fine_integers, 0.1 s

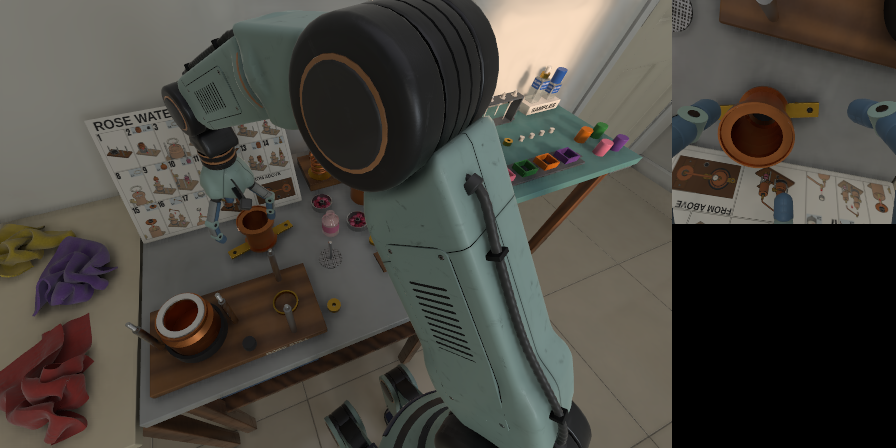R 496 129 147, 0 1 -100, 45 89 1, 109, tips 0 -62 146, 54 31 146, -54 31 147. Base. Camera 43 170 627, 53 -33 -78, -52 -85 0
49600,12872,14659,7288,30558,132,10852,0,-6207,14634,5404,3107,14624,-5424,3080,14683,0,0,0

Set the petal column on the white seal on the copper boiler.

51592,10362,13459,6869,30572,89,10905,0,-6226,14631,5465,3175,14684,-5450,3140,14646,1,-1,0
